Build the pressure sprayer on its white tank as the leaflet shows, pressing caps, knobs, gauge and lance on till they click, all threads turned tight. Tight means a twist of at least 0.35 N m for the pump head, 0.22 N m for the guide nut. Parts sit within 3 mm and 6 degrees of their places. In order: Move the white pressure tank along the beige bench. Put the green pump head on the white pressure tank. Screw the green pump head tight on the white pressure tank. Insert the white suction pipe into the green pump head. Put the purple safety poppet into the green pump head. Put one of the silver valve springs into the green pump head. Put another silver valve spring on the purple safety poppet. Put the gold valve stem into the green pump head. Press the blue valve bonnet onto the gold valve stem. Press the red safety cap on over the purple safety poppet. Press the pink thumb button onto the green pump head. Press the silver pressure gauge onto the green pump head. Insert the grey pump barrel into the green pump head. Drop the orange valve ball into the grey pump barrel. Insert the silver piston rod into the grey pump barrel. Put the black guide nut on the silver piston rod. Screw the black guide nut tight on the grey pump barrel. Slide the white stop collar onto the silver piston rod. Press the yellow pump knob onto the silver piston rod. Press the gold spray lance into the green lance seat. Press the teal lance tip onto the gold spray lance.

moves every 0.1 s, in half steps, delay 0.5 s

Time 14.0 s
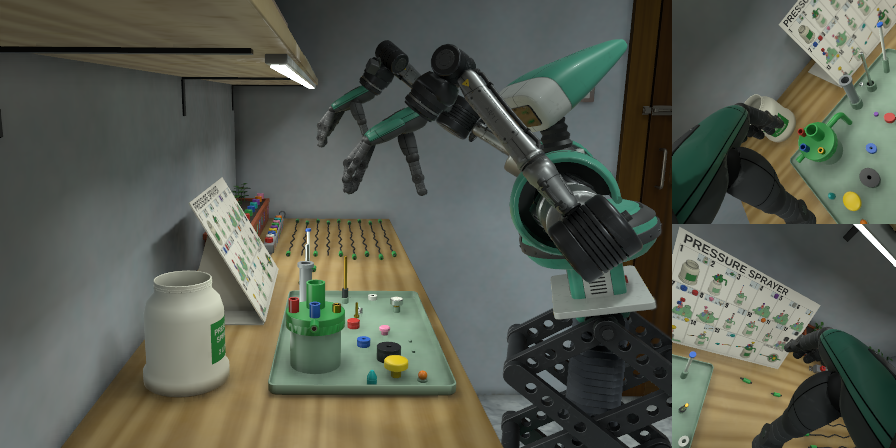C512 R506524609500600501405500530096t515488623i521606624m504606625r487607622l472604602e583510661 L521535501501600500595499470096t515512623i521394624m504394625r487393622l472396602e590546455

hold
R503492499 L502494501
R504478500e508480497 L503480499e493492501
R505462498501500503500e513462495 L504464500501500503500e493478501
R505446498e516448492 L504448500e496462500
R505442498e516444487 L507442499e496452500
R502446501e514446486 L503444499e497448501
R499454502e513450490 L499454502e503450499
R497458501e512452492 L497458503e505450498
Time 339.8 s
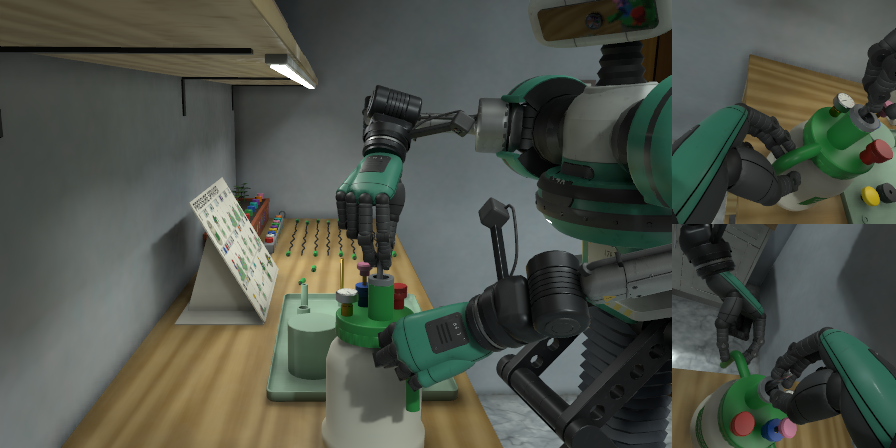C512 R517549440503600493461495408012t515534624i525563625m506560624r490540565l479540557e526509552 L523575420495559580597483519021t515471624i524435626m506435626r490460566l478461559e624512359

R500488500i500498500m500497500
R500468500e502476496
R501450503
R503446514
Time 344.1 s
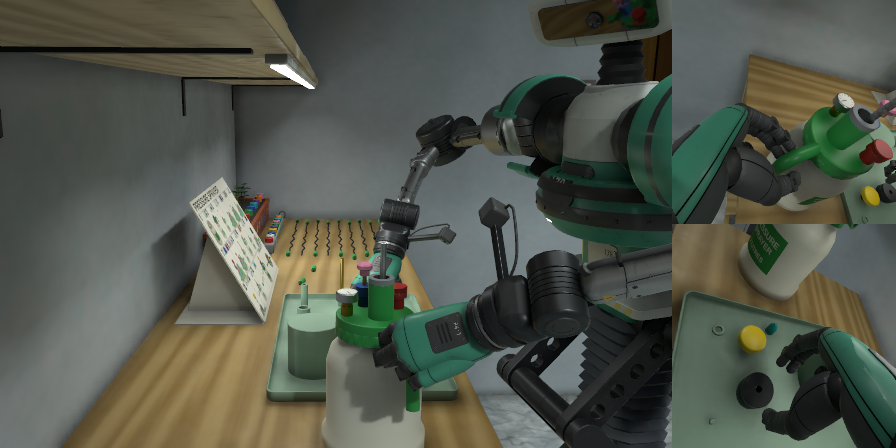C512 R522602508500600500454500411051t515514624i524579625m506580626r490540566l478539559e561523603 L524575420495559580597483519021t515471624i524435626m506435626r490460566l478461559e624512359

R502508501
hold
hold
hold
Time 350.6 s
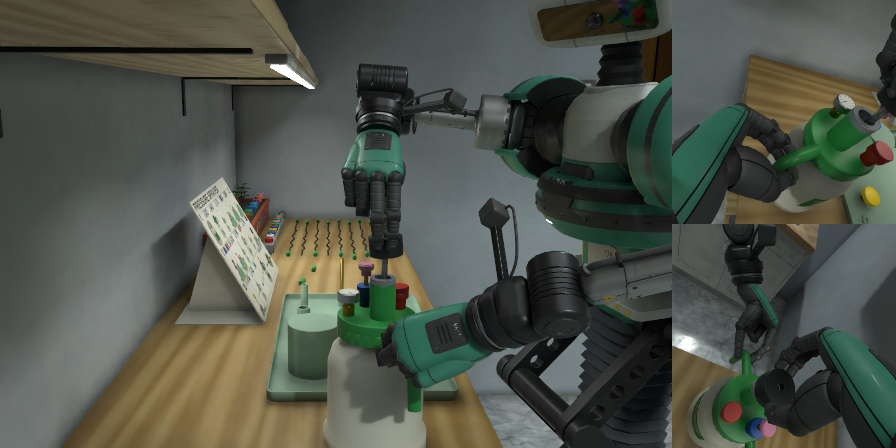C512 R518543442500600500487500401036t515521624i524572625m506572626r490544556l478542550e526505550 L523575420494559580597483519010t515466624i523440625m506441625r490457556l478458551e624512359

R497506492502500505500
R496514483503500510500
R497516486503500508500
R500514494
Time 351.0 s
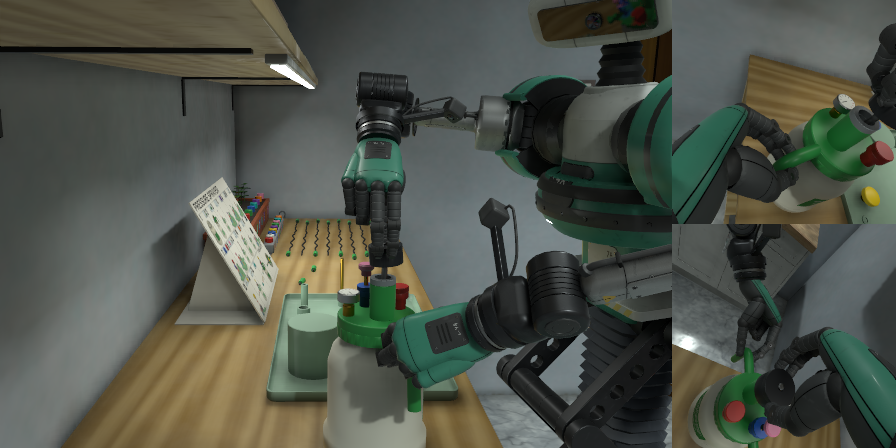C512 R518545441500600499487499401036t515521624i524572625m506572626r490544556l478542550e526506551 L523575420494559580597483519010t515466624i523440625m506441625r490457556l478458551e624512359

R500512500
R501514503
R499512502
R500510500
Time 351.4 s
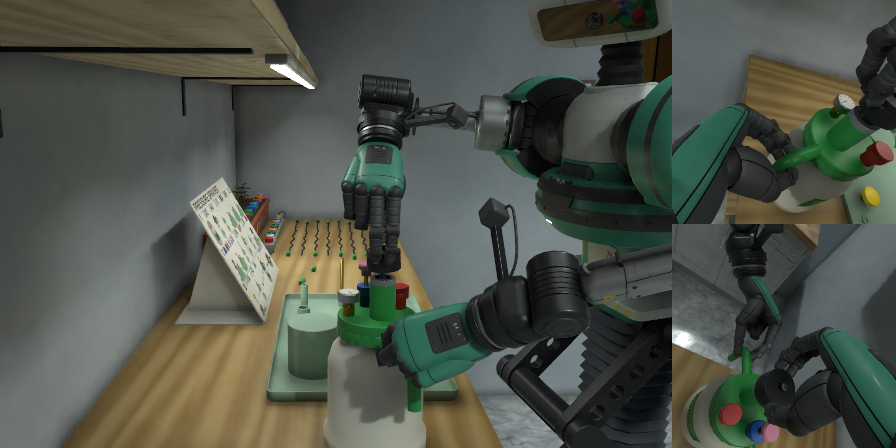C512 R517547439496600501487500401036t515521624i524572625m506572626r490544556l478542550e525506548 L523575420494559580597483519010t515466624i523440625m506441625r490457556l478458551e624512359

R500506500
R502506501e501496503
hold
hold
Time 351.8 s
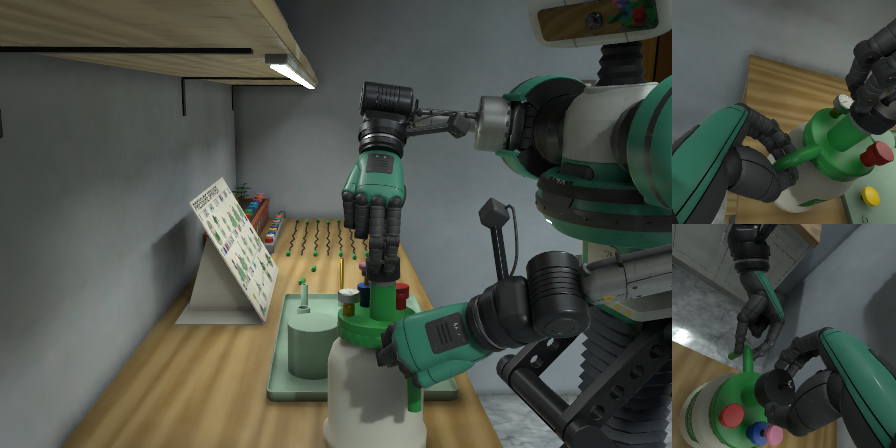C512 R517550439496600501487501401036t515521624i524572625m506572626r490544556l478542550e525507548 L523575420494559580597483519010t515466624i523440625m506441625r490457556l478458551e624512359

hold
R500500500
hold
Rt500507499i500496500m500496499
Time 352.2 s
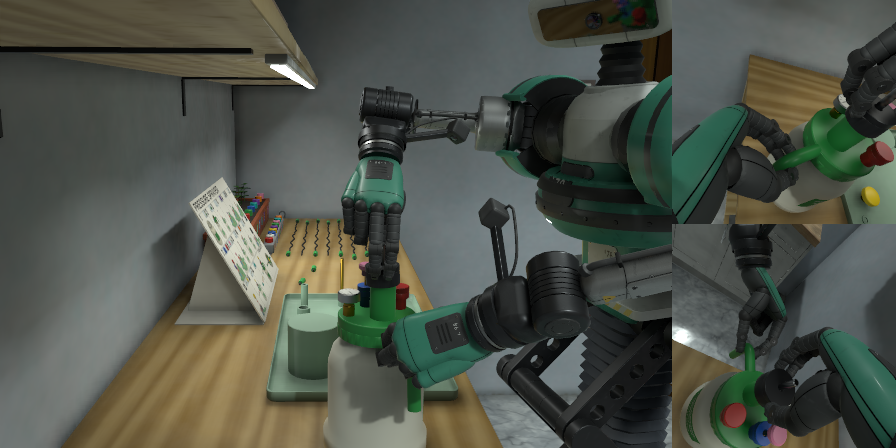C512 R517551439495600501487501401036t515521624i524572625m506572626r490544556l478542550e525506548 L523575420494559580597483519010t515466624i523440625m506441625r490457556l478458551e624512359

Rt500501500i500500501m500499500
Rt500499500i500501500m500501500
Rt500499500i499502500m500502500
Rt500498500m500502500
Rt500497500i500503500m500503500
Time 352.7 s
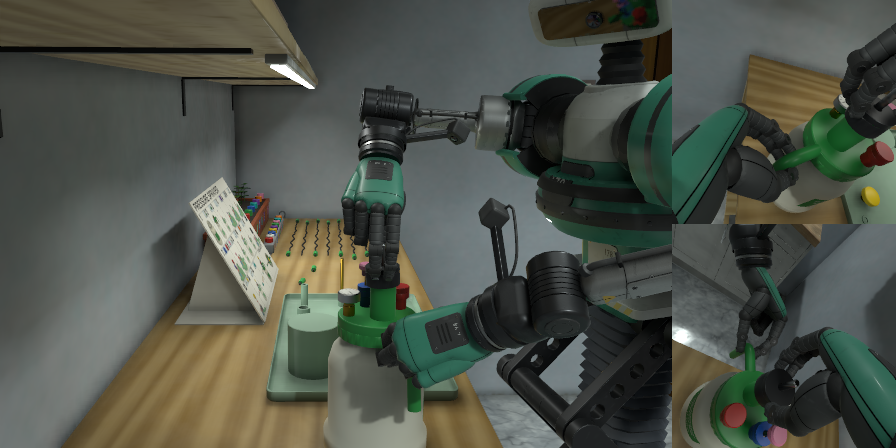C512 R517551439495600501487501401036t515521624i524572625m506572626r490544556l478542550e525507548 L523575420494559580597483519010t515466624i523440625m506441625r490457556l478458551e624512359

Rt500495500i500505500m500505500r500498504l500498503
Rl500499503
Rr500498507l501498505
Rr500500504l501499503
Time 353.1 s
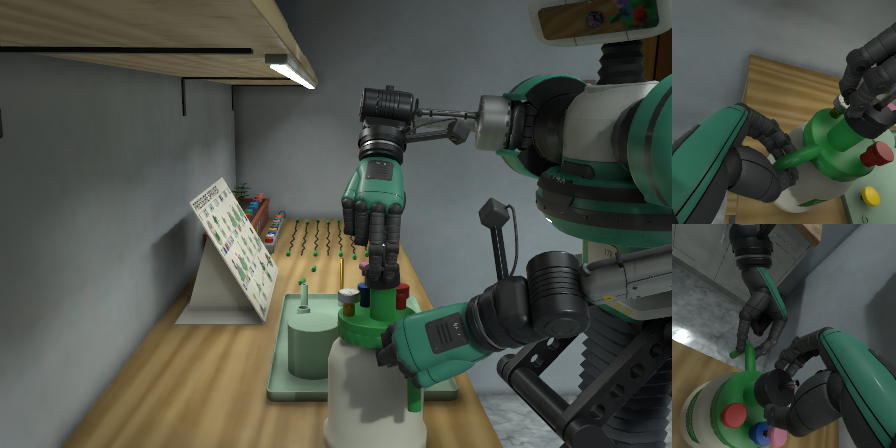C512 R517551439495600501487501401040t515519624i524574626m506574626r490544556l478542550e525507548 L523575420494559580597483519010t515466624i523440625m506441625r490457556l478458551e624512359

R500494500499494497500r500500504l500500502
R498486499499482493500l500500502
R497484501497462490500r500500502
R500490500498436495500l500500502
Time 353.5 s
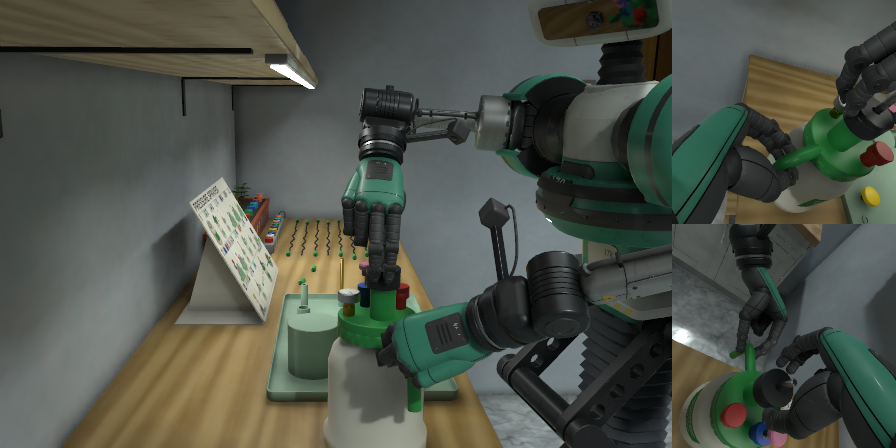C512 R517551439495600501487501401050t515514624i524579626m506579626r490541560l478540554e525507548 L523575420494559580597483519010t515466624i523440625m506441625r490457556l478458551e624512359

R500496500499420497500r500499501l500500502
R500498500500414500500r500499501
R500500500500414500500r500499501
R500500500498414499500l501499501e505504424 Lt503468485i499516494
